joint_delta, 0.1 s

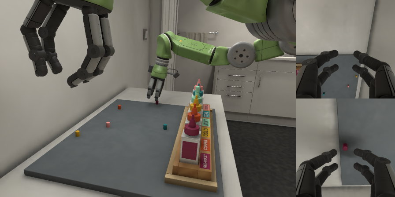R joints 11 6 51 46 146 112 41, 609 -289 61, 20 1 -98, -2 100 1, 36, tips 18 -26 146, 18 26 147, -18 26 146, -18 -26 147. L joints 20 18 77 31 122 146 -75, 596 383 297, 23 8 -97, 97 4 24, 33, tips 18 24 147, 18 -24 147, -18 -24 146, -18 24 147. Torso joints 754. Base. Camera 403 651 355, 23 -92 -31, -97 -25 2

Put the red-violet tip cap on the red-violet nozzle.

R500502488500508485507489t500507500i500491500m500492500r500509500 L500500500500500500500501i500499500m500500500r500500500 B500500500
